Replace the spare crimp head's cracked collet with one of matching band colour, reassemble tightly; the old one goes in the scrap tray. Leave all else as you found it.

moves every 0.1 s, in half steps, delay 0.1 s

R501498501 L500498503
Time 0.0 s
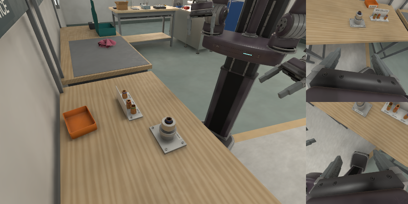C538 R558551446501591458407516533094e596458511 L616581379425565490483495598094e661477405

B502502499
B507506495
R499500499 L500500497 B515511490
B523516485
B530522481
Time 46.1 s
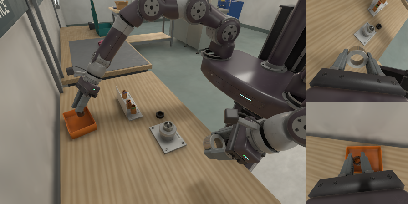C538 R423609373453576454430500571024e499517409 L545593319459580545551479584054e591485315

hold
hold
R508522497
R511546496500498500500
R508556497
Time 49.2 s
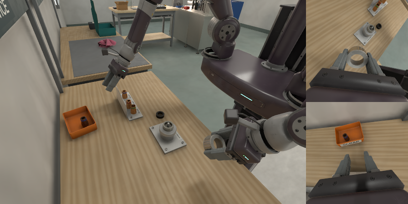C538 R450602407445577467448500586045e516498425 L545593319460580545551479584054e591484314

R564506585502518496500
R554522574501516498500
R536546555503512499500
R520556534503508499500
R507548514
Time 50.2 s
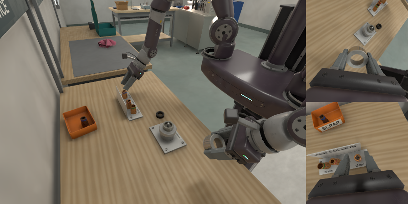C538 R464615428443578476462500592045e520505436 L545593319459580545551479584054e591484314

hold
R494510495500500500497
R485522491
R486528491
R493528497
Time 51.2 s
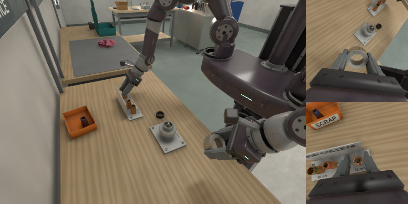C538 R461624427443578476462500592042e516513436 L545593319459580545551479584054e591484314

R503498499500498500460
R503498499500498500460
R502498501500500500462
hold
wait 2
R502474501
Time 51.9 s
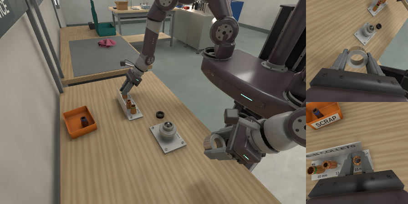C538 R461624427443579476461500592025e516513436 L545593319459580545551479584054e591484314

R504448497
R519432489500494500500
R538426476500486500500
R558426461500480500500
R570434445500474500500
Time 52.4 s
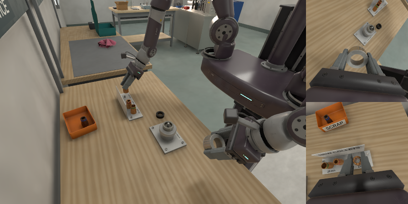C538 R465611424444579474457500590025e522501434 L545593319460580545551479584054e591484314

R573452428498468499500
R573470415497466501500
R573482406497464501500
R572490403498464499500
R570492403498464499500
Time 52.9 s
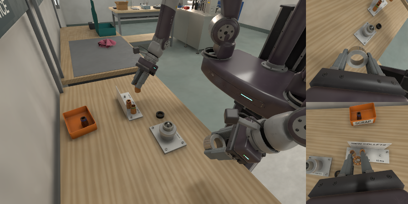C538 R484600405453579460434499575025e532489427 L545593319460580545551479584054e591484314

R570494403498464499500
R572494403498464499500e513492453
R571492405500464500500e512492450 Le503502504
R572492403498464499500e515492450
R571494405497464501500e518496451
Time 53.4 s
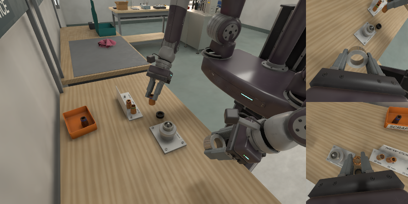C538 R502599379469579447414499551025e537487414 L545593319460580545551479584054e591484314

R567496414497466501500e518500453
R559500426498470499500e514504460
R538512452498480499500
R519522478498490499500
R508518493
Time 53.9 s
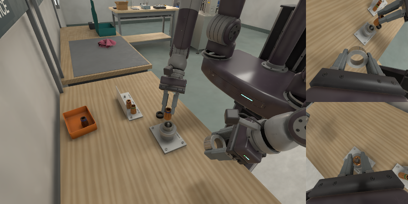C538 R518600358484579441403500526025e541488402 L545593319459580545551479584054e591485314

hold
hold
hold
R502508501
R501518503
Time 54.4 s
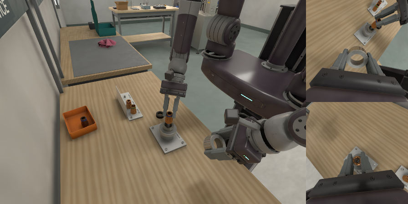C538 R519602357485579440403500524025e540490401 L545593319459580545551479584054e591485314

R501522503
R501522503
R502520501
R502518501
R502510501
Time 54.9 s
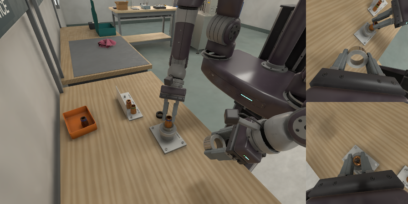C538 R518609357485579440403500524025e537495399 L545593319459580545551479584054e591485314

hold
hold
R502500501500500500519
hold
hold
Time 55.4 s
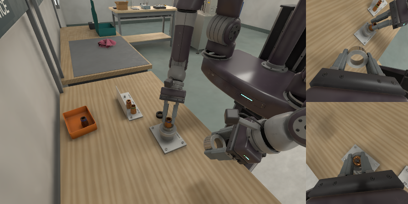C538 R518610357485579440403500524039e537497399 L545593319459580545551479584054e591485314

hold
R501494503
R501474503
R499456506500502500505
R495462535500512500500
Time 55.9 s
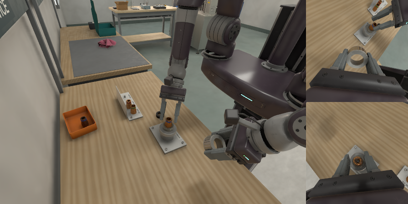C538 R518607358485579440403500525049e538495400 L545593319459580545551479584054e591485314

R486480567503524499505
R480500590503532499500
R477518600503536499505
R477530600504538497500
R482538591505538498500e477528540 Le498500499
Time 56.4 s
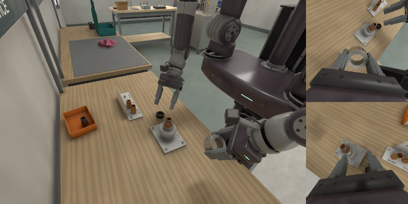C538 R514605378471580447412501548059e540491411 L545593319459580545551479584054e591485314

R488558567504526500500
R493574543502514501500
R498566523502506501500
R499548511
R503526504
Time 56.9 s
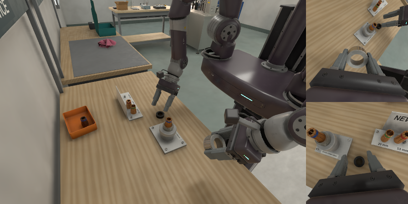C538 R511621391464581453421500562059e531504418 L545593319459580545551479584054e591485314

hold
hold
hold
R502512501
R501524503
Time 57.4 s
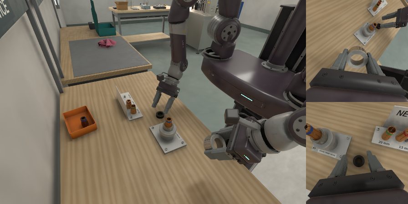C538 R511623391463581454421500562059e530508418 L545593319459580545551479584054e591485314

R501528503
R502528501
R502524501e481526498
R504520502e481522498 Le498500499
R502510501
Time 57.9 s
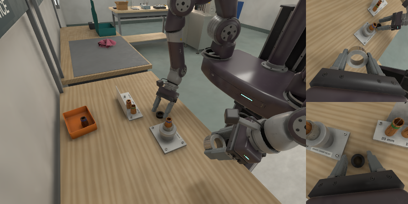C538 R511631391464581454421500562059e526515418 L545593319459580545551479584054e591485314

R502502501
hold
R502498501500500500460
R502498501500500500460
R502498501500500500460
R502500501500500500490
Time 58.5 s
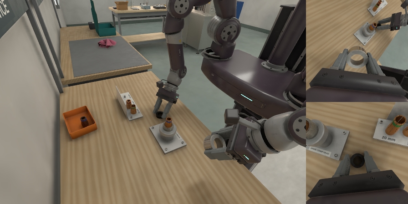C538 R511632391464581454421500562041e525517418 L545593319459580545551479584054e591485314

R500500500500500500490
R500500500500500500490
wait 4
R502476501
R500448500
R500420500
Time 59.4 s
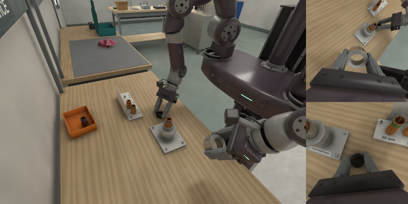C538 R511630391464581454421500562041e526515418 L545593319459580545551479584054e591485314

R502402496
R504396486
R506402472500496500500
R511426448500482500500
R516452428498468499500
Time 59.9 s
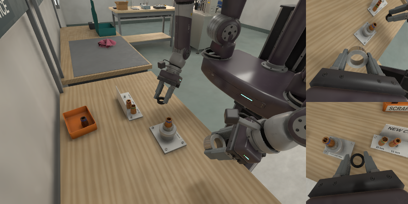C538 R512605388464581454421499561041e538490416 L545593319459580545551479584054e591485314

R518474409498462499500
R521488399498462499500
R524496403498464499500
R523500418498468499500
R514512447497478501500
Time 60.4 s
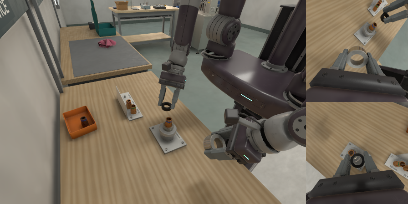C538 R517599365480581446406500534041e542485405 L545593319459580544551479584054e591484314

R507522475
R503516493
hold
hold
hold
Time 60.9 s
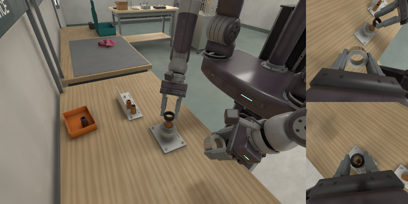C538 R518602357485581443403500525041e540489399 L545593319459580545551479584054e591485314

R502510501
R502520501
R501522503
R501522503
R502522501
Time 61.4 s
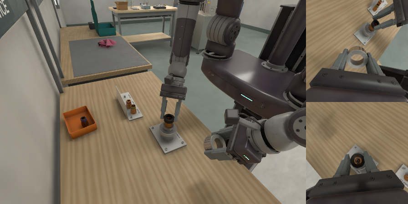C538 R519607357485581443403500525041e538492398 L545593319459580545551479584054e591484314

R504524502
R501522503
R501518503
R501510503
R502502501
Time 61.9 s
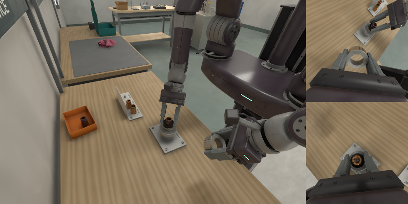C538 R519613357485581443403500525041e535498397 L545593319459580545551479584054e591485314

hold
hold
R502502501500500500515
hold
hold
hold
